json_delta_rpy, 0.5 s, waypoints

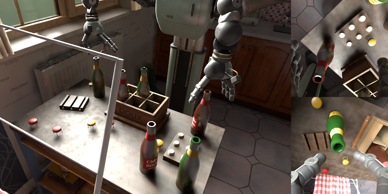R 448 -311 269, 12 12 -99, -40 92 6, 46, tips 0 -32 144, 23 102 129, 0 31 146, -23 103 129. L 541 298 277, 1 0 -100, 72 -70 1, 126, tips 0 76 145, 23 -74 147, 0 -74 147, -23 -74 147. Base. Camera 1217 378 702, -73 -37 -57, -48 87 5

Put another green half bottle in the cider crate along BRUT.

{"right": {"position": {"x": -0.5, "y": -1.0, "z": -2.7}, "rotation": {"roll": -0.5, "pitch": 0.0, "yaw": 0.3}, "grip": 0.37, "thumb": {"thumb_x": 0.0, "thumb_y": -0.2, "thumb_z": 0.0}, "index": {"index_x": 0.0, "index_y": -0.6, "index_z": 0.7}, "middle": {"middle_x": 0.0, "middle_y": 0.2, "middle_z": -0.1}, "ring": {"ring_x": 0.0, "ring_y": -0.1, "ring_z": 0.4}}, "left": {"position": {"x": 0.6, "y": 0.5, "z": -0.3}}, "base": {"forward": 0.1, "left": -0.2, "turn_left": 0.0}}
